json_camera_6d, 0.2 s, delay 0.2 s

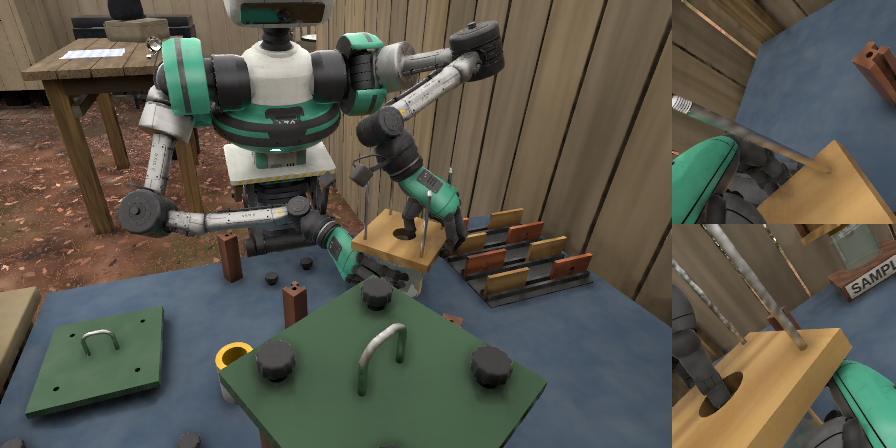R 115 76 763, 95 28 12, -4 51 -86, 79, tips 15 -2 124, 24 92 125, 7 92 125, -10 40 64, -22 39 57. L 165 34 714, 8 77 63, -86 -27 44, 43, tips 15 -15 124, 23 -73 126, 6 -73 125, -11 -43 56, -22 -42 51. Base. Camera 513, 0 -86 -51
{"right": {"position": [0.115, 0.076, 0.763], "rotation": [0.304, -0.811, -0.500, -0.041, 0.513, -0.858], "gripper": 0.079, "thumb": [0.015, -0.002, 0.124], "index": [0.024, 0.092, 0.125], "middle": [0.007, 0.092, 0.125], "ring": [-0.010, 0.040, 0.064], "little": [-0.022, 0.039, 0.057]}, "left": {"position": [0.165, 0.034, 0.714], "rotation": [-0.513, 0.572, -0.640, -0.855, -0.275, 0.440], "gripper": 0.043, "thumb": [0.015, -0.015, 0.124], "index": [0.023, -0.073, 0.126], "middle": [0.006, -0.073, 0.125], "ring": [-0.011, -0.043, 0.056], "little": [-0.022, -0.042, 0.051]}, "base": [0.000, 0.000, 0.000]}

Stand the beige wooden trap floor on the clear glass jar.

{"right": {"position": [0.115, 0.076, 0.763], "rotation": [0.304, -0.812, -0.499, -0.042, 0.512, -0.858], "gripper": 0.063, "thumb": [0.017, 0.036, 0.122], "index": [0.023, 0.073, 0.125], "middle": [0.006, 0.074, 0.123], "ring": [-0.010, 0.040, 0.060], "little": [-0.020, 0.040, 0.055]}, "left": {"position": [0.161, 0.036, 0.708], "rotation": [-0.644, 0.523, -0.559, -0.759, -0.342, 0.554], "gripper": 0.028, "thumb": [0.015, -0.050, 0.114], "index": [0.021, -0.056, 0.122], "middle": [0.006, -0.056, 0.120], "ring": [-0.011, -0.043, 0.055], "little": [-0.022, -0.042, 0.051]}, "base": [0.000, 0.000, 0.000]}
